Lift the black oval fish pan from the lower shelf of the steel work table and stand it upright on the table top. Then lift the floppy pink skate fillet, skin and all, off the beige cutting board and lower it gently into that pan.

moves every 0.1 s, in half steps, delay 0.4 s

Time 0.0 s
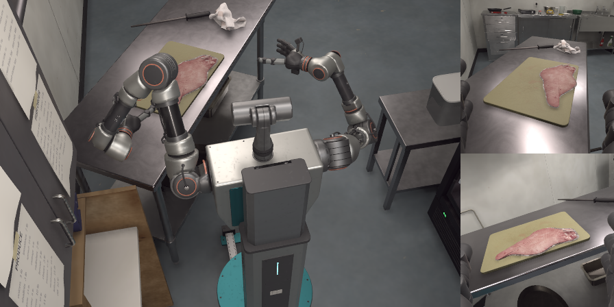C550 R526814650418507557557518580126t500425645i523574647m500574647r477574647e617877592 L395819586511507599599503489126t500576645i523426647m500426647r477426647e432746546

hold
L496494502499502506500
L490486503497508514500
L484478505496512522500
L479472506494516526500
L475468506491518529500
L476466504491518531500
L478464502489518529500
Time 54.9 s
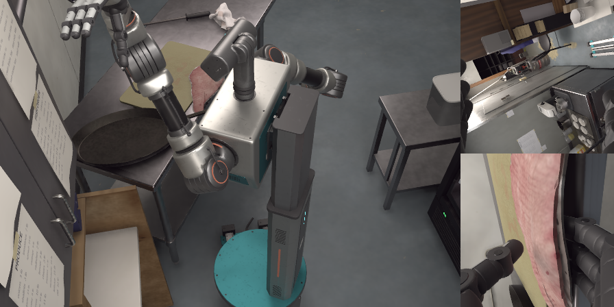C550 R468874683419545538541589481027t500479645i523525647m500523647r477524647e586833619 L429643444493550414534582545126t500576645i523426647m500426647r477426647e432698502

Rt500504500i500494499m500494499r500493499
Rt500505500i500494500m500494500r500493499
Rt500506499i500494499m500494499r500493499
Rt500506499i500494499m500493499r500493499
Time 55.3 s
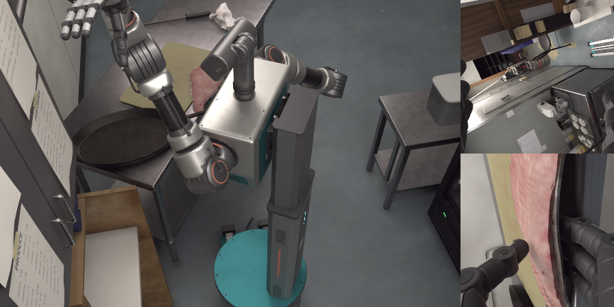C550 R468874683419545538541589481019t500483645i523521647m500519647r477521647e586833619 L429643444493550414534582545126t500576645i523426647m500426647r477426647e432698502

Rt500502499i500493499m500493499r500493499
Rm500497499r500493499
Ri500494500m500498499r500492499
Ri500493499r500492499
Ri500493499r500492499
Rt500503499i500492499r500497499
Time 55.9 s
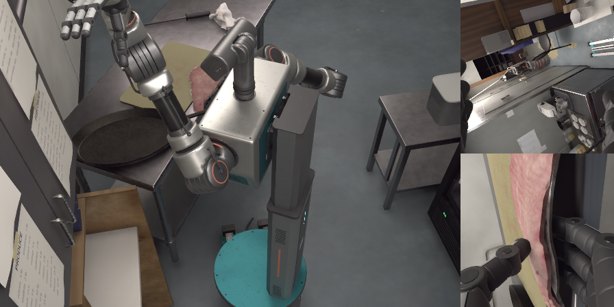C550 R468874683419545538541589481014t500483646i523515647m500515648r477514648e586833619 L429643444493550414534582545126t500576645i523426647m500426647r477426647e432698502

Rt500504498i500497498m500498499r500495498
Rt500510496i500494497m500495498r500492497
Rt500503499i500496499m500496500r500496499
Ri500498499m500494499
Rm500494500r500497499
Ri500498499m500493499
Rm500493499
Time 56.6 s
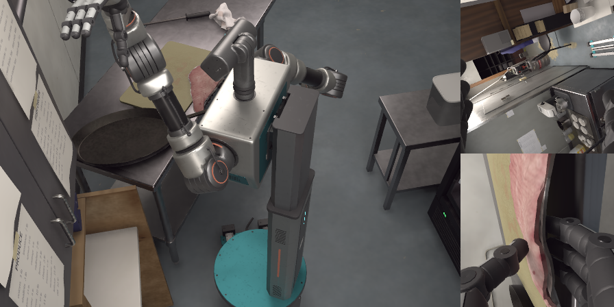C550 R468874683419545538541589481013t500483646i523512647m500514647r477511648e586833619 L429643444493550414534582545126t500576645i523426647m500426647r477426647e432698502

Rm500492499
Rt500509496i500495498m500494497r500493497
Rt500515494i500492497m500491496r500490496
Rt500520491i500489496m500489495r500488495
hold
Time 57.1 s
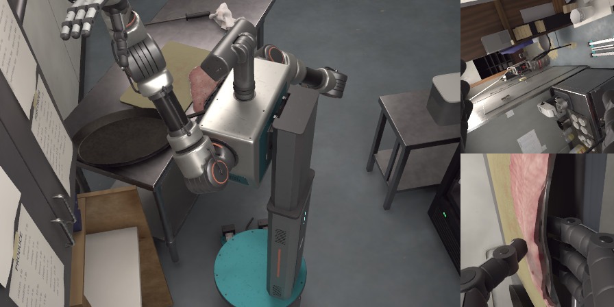C550 R468874683419545538541589481011t500482646i523512647m500511648r477511648e586833619 L429643444493550414534582545126t500576645i523426647m500426647r477426647e432698502

Rr500490496
Rt500516493
Ri500493497
hold
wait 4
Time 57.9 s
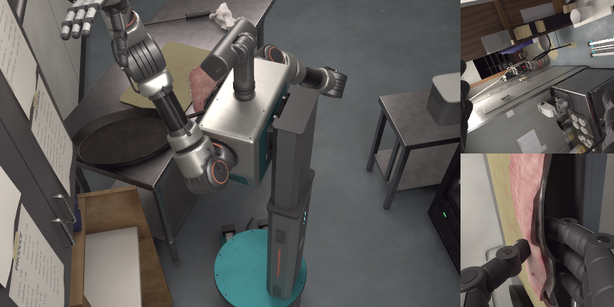C550 R468874683419545538541589481007t500486644i523509646m500511648r477508647e586833619 L429643444493550414534582545126t500576645i523426647m500426647r477426647e432698502

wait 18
R494482503500500498500
R488466505498500496500
R483452507498500496500
R483444509498500496500
R483440509498500496500
R483440509498500496500
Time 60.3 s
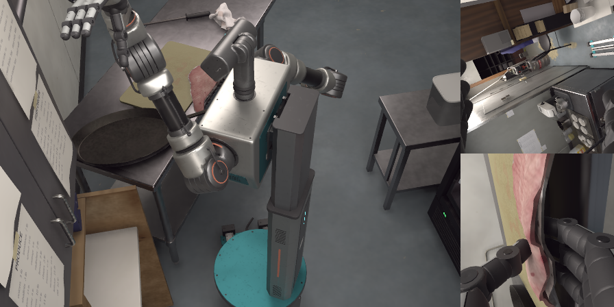C550 R467870684420546538542589480007t500486644i523509646m500511648r477508647e585833620 L429643444493550414534582545126t500576645i523426647m500426647r477426647e432698502

R483442507498500496500
R486448505498500498500
R492468503
R498486502500500500500
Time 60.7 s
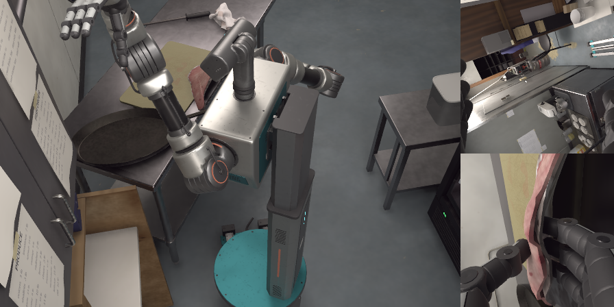C550 R463858686422550537545587479007t500486644i523509646m500511648r477508647e582834624 L429643444493550414535582545126t500576645i523426647m500426647r477426647e432698502

R500496498
hold
hold
hold
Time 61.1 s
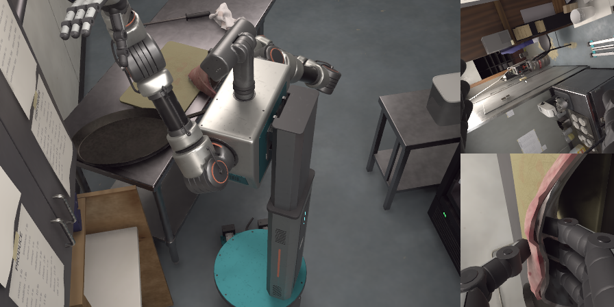C550 R461851687423552537547586478007t500486645i523510646m500511648r477508647e580834629 L429643444493550414535582545126t500576645i523426647m500426647r477426647e432698502

hold
hold
hold
hold
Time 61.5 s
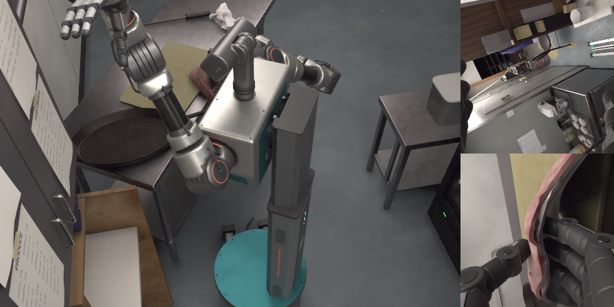C550 R461851686423552537547586478007t500486645i523510646m500511648r477508647e580834628 L429643444493550414535582545126t500576645i523426647m500426647r477426647e432698502

hold
hold
hold
hold
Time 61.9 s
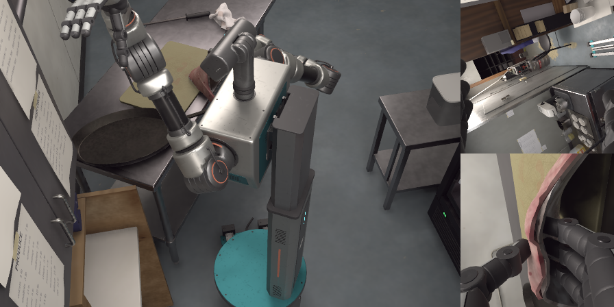C550 R461851686423552537547586478007t500486645i523510646m500511648r477508647e580834628 L429643444493550414535582545126t500576645i523426647m500426647r477426647e432698502

hold
hold
hold
hold
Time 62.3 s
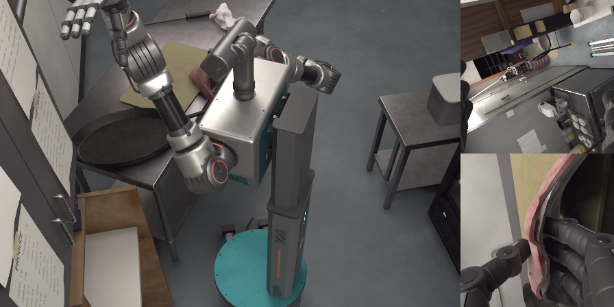C550 R461851686423552537547586478007t500486645i523510646m500511648r477508647e580834628 L429643444493550414535582545126t500576645i523426647m500426647r477426647e432698502

hold
hold
hold
hold
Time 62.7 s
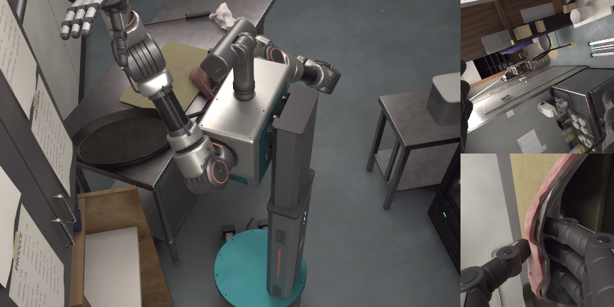C550 R461851686423552537547586478007t500486645i523510646m500511648r477508647e580834628 L429643444493550414535582545126t500576645i523426647m500426647r477426647e432698502

hold
hold
hold
hold
hold
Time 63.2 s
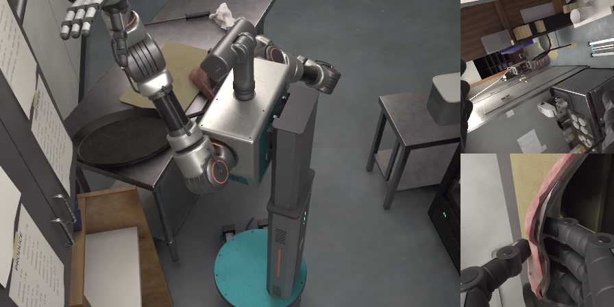C550 R461851686423552537547586478007t500486645i523510646m500511648r477508647e580834628 L429643444493550414535582545126t500576645i523426647m500426647r477426647e432698502

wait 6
R500494500
R492478501500494500500e500484522
R480460502500490500500e494472542
R471444506500486500500e487468555
R465432507500482500500
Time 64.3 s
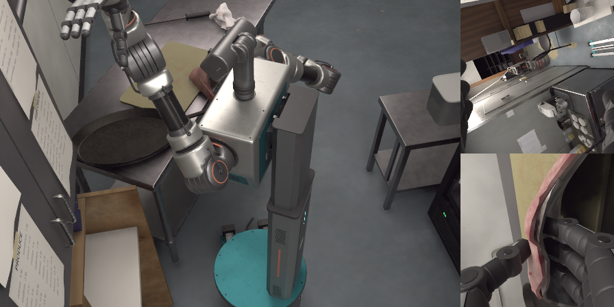C550 R461851686423552537547586478007t500486645i523510646m500511648r477508647e580834628 L429643444493550414535582545126t500576645i523426647m500426647r477426647e432698502

R460430502500476500500
R454434494500474500500
R453450482500470500500
R454470470500468500500
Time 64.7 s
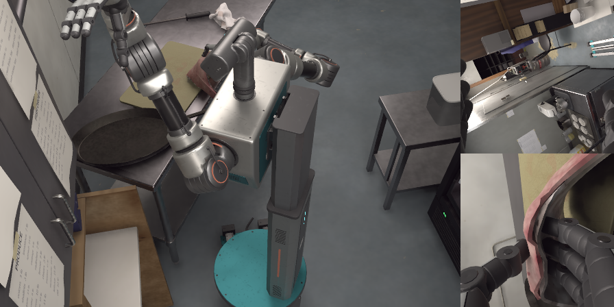C550 R456842687420552530549585482007t500486645i523510646m500511648r477508647e577827640 L429644444493550414535583545126t500576645i523426647m500426647r477426647e432698502

R455486462500468502500
R456494458500466502500
R458498454500466502500
R458498454500466502500
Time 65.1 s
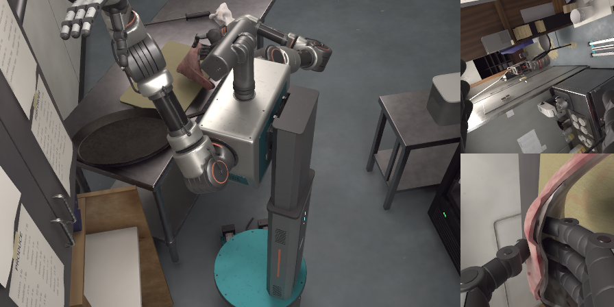C550 R446831685416553512553585492007t500486645i523510646m500511648r477508647e570819653 L429643444493550414535582545126t500576645i523426647m500426647r477426647e432698502

R458498454500466502500
R456498454500466502500
R456498456500466502500
R454498456500466502500
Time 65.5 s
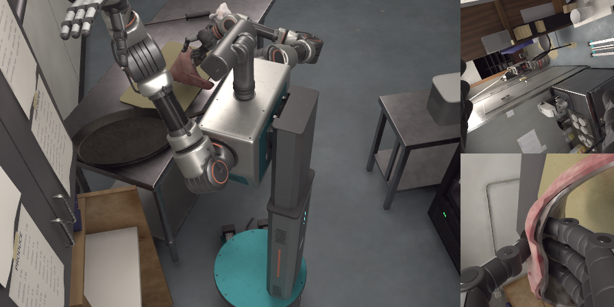C550 R437830676416553493553585504007t500486645i523510646m500511648r477508647e564818658 L429643444493550414535582545126t500576645i523426647m500426647r477426647e432698502

R452498452500466502500
R450498451498466502500
R448498451498466502500
R446498451500466502500
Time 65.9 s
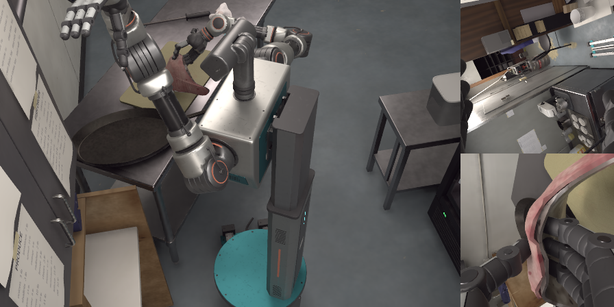C550 R426830665421553469549585519007t500486644i523510646m500511648r477508647e550814667 L429643444493550414535582545126t500576645i523426647m500426647r477426647e432698502

R444496449500466502500
R440496449498468502500
R438496446498468502500
R439496444500466502500
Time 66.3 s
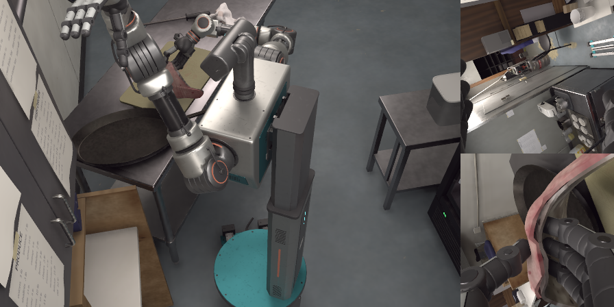C550 R415831654431552449542585530007t500486644i523510646m500511648r477508647e533819671 L429643444493550414535582545126t500576645i523426647m500426647r477426647e432698502

R437496444500466502500
R437498444500466502500
R437498444500466502500
R435498444500468500500
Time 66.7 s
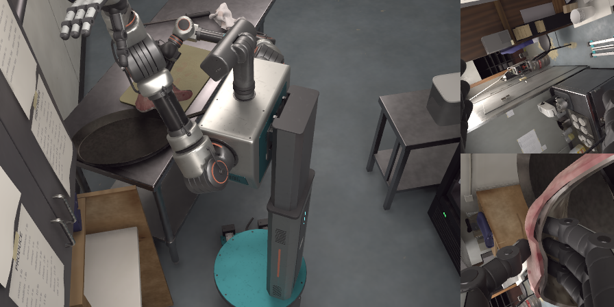C550 R402831642446551433533586539007t500486644i523510646m500511648r477508647e509825668 L429643444493550414535582545126t500576645i523426647m500426647r477426647e432698502

R435498442500468500500
R435500442500468502500
R436508446500468500500
R442520451502472500500
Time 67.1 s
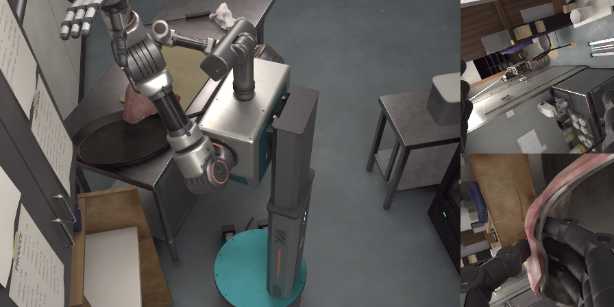C550 R388832629465551421520586546007t500486644i523510646m500511648r477508647e484824661 L429644444493550414535582545126t500576645i523426647m500426647r477426647e432698502

R459536462506480501500
R476550476508488501500
R489556489508494501500
R498556498508498499500
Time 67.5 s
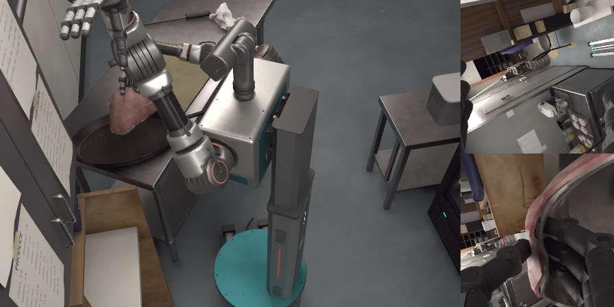C550 R374833617486550415508586550007t500486644i523510646m500511648r477508647e460818650 L429644444493550414535582545126t500576645i523426647m500426647r477426647e432698502

R502554502508500499500
R502554500508500501500
R500552498510500501500
R500548500512502499500
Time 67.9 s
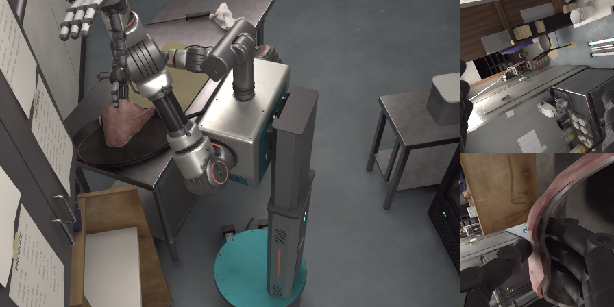C550 R369845612494555417504584555007t500486644i523510646m500511648r477508647e454817644 L429644444493550414535582545126t500576645i523426647m500426647r477426647e432698502

R500546500512502499500
R500544500512500499500
R500540498514500499500
R500536498514500499500
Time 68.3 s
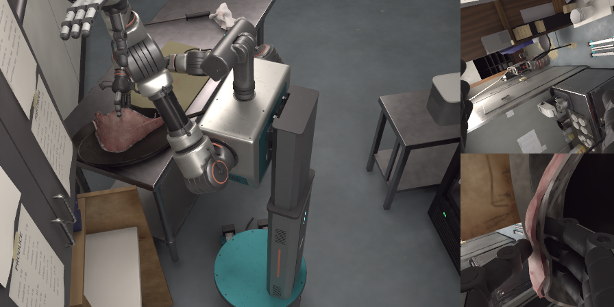C550 R369857612494561421504579561007t500487644i523509646m500511648r477508647e454819642 L429644444493550414535582545126t500576645i523426647m500426647r477426647e432698502

R500534498514500499500
R500532498514500499500
R500530498512500499500
R500526498512500499500
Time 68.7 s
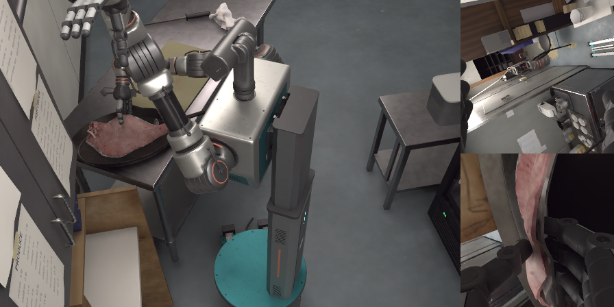C550 R369867612494568427505573568007t500487644i523509646m500511648r477507646e454821641 L429644444493550414535582545126t500576645i523426647m500426647r477426647e432698502

R500516500
hold
hold
hold
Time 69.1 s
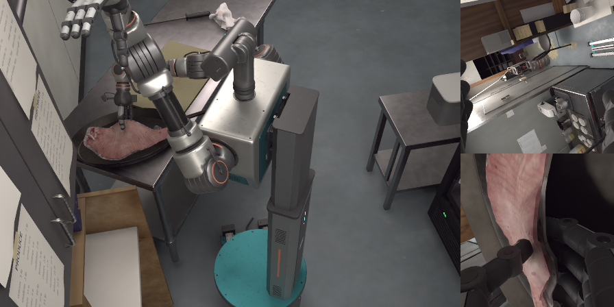C550 R369874612495575434505566575006t500487644i523509646m500511648r477507646e454821641 L429644444493550414534582545126t500576645i523426647m500426647r477426647e432698502

R500498500502500500500t500512495i500494498m500490496r500493497
R500498502t500507497i500498499m500495497r500499498
R500498504504500498500t500495500i500508500m500505499r500509500
R501496506504500498500t500497501i500504500m500502499r500506500
R501494510506500501500t500492501i500508500m500506499r500509500
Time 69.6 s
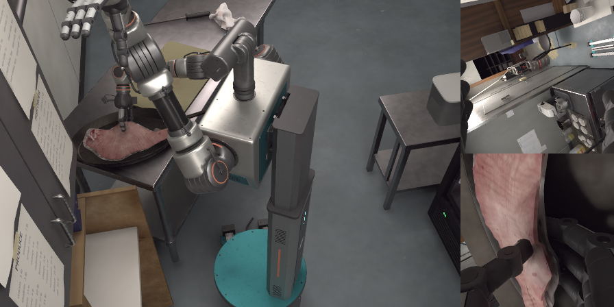C550 R369875612495576436505564576006t500487644i523509646m500512648r477507647e454821641 L429644444493550414534582545126t500576645i523426647m500426647r477426647e432698502

R501492514510500501500t500489501i500509500m500509499r500511499
R501492516510500499500i500510499m500509498r500511499
R502492518512500499500t500498500i500505499m500504499r500505499
R502490518512500499500t500496500i500504500m500506499r500504500
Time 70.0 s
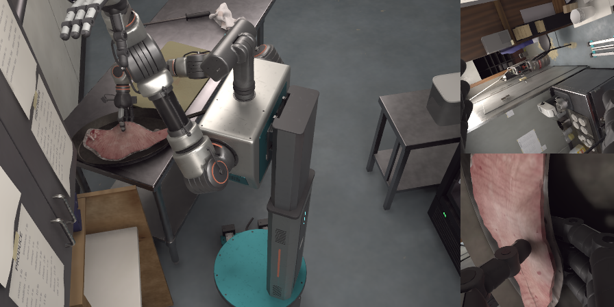C550 R369875613495578438506562578014t500484645i523516647m500516647r477515647e454820642 L429644444493550414535582545126t500576645i523426647m500426647r477426647e432698502

R500490518512500499500m500506499
R500492518512500499500t500495500m500506500
R500486518510500499500i500502500m500501501
R501468516508500499500t500496499i500503500m500500501r500503500
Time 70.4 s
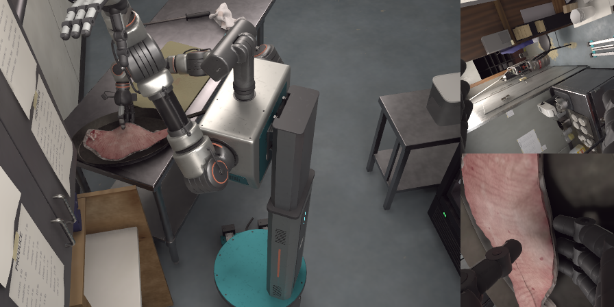C550 R370873617495583445506555583031t500476645i523525646m500525646r477525646e455818644 L429644444493550414535582545126t500576645i523426647m500426647r477426647e432698502

R503448512t500497500i500503500
R505432510496502500500t500496500i500504500m500502500r500504500
R511426513488506501500e516490522
R520428524484514501500t500495500i500504500m500504500r500504500
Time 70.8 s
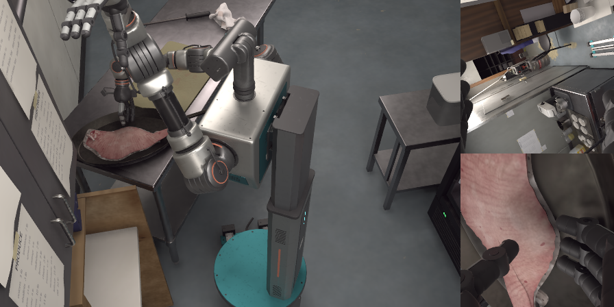C550 R370870621496588452506548587040t500472645i523527647m500530646r477527646e455815647 L429644444493550414534582545126t500576645i523426647m500426647r477426647e432698502

R529432535482522502500t500497500i500502500m500502500r500502500
R536438541480524504500t500495500i500504500m500504500r500504500
R538442544480524504500
R535448541482524504500
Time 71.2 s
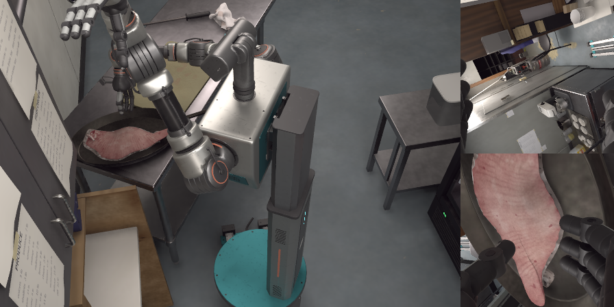C550 R371855624494585448509552585045t500468645i523531647m500531646r477531646e459812652 L429644443493550414535582545126t500576645i523426647m500426647r477426647e432698502

R531452535484522505500t500498500i500502500m500502500r500502500
R526462528486518505500t500497500i500504500m500503500r500504500
R518472522490512503500m500503500
R509486511494506501500
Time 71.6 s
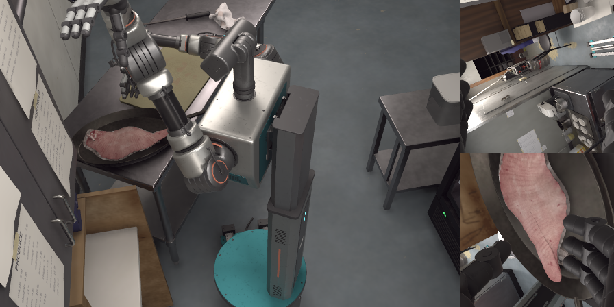C550 R379842633481577439522564574053t500464645i523534647m500534646r477534646e473813662 L429643444493550414534582545126t500576645i523426647m500426647r477426647e432698502

Ri500501500
Rt500499500
hold
hold
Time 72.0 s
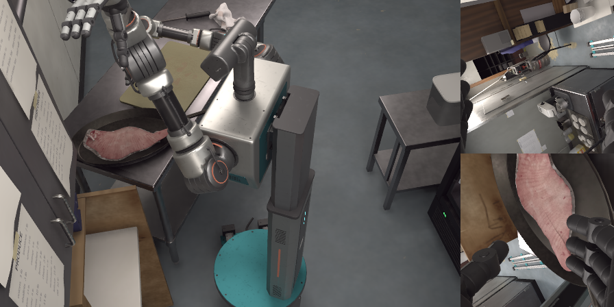C550 R384834639471571436529571565058t500462645i523537647m500537646r477537646e481814666 L429643444493550414534582545126t500576645i523426647m500426647r477426647e432698502

hold
hold
hold
hold
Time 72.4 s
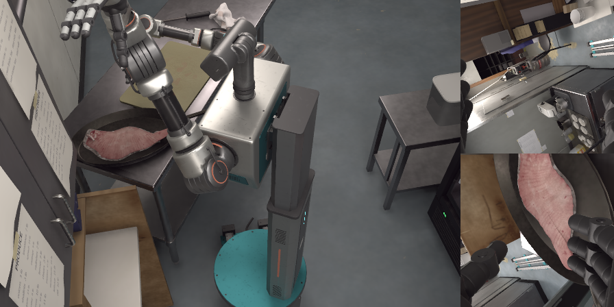C550 R384834638471570435529571564059t500461645i523538647m500538646r477538646e481814666 L429644444493550414535582545126t500576645i523426647m500426647r477426647e432698502

hold
hold
hold
hold
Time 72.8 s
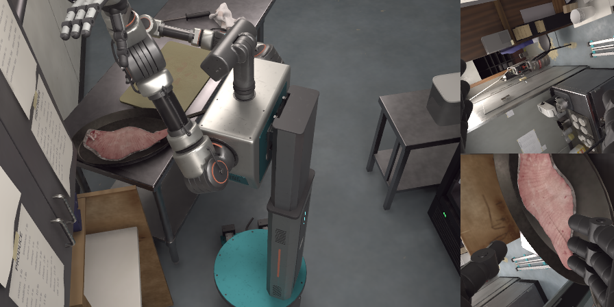C550 R384834638471570435529571564059t500461645i523538647m500538646r477538646e481814666 L429644444493550414535582545126t500576645i523426647m500426647r477426647e432698502

hold
hold
hold
hold
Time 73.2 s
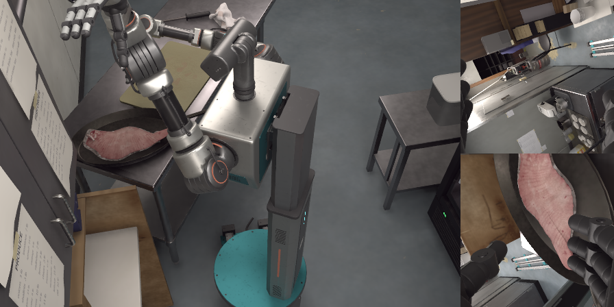C550 R384834638471570435529571564059t500461645i523538647m500538646r477538646e481814666 L429644444493550414534582545126t500576645i523426647m500426647r477426647e432698502

done
